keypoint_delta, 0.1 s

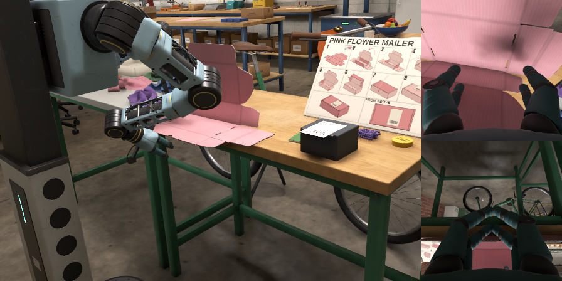R -184 498 1274, 56 64 52, -68 0 73, 0, tips 18 -5 130, 19 8 130, -19 6 130, -19 -7 130. L -133 343 1475, 24 96 10, -77 13 63, 104, tips 18 60 131, 19 -60 131, -19 -60 131, -19 60 131. Base. Camera 1282, -3 35 94, 100 7 0

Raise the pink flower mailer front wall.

R500502499t500502499i500496499m500497499r500503499 L553557483484489511462520497t500499500i500500500m500500500r500500500 B500500500
